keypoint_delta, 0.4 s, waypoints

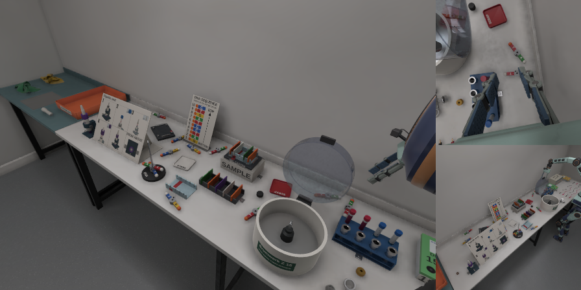R 617 610 674, -33 91 26, 50 -7 86, 47. Base. Camera 1687, 1 58 81, 100 -2 0

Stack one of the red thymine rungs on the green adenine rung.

R451620579505502494494499500 B500500500
